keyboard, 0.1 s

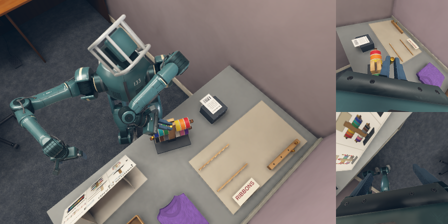R -489 1112 246, 0 100 0, -98 0 -18, 110. L -6 951 357, 82 57 -2, -3 0 -100, 12. Base. Camera 1274, -1 91 41, 100 1 0

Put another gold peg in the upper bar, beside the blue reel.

L> a20 f13 w3 q1 x4
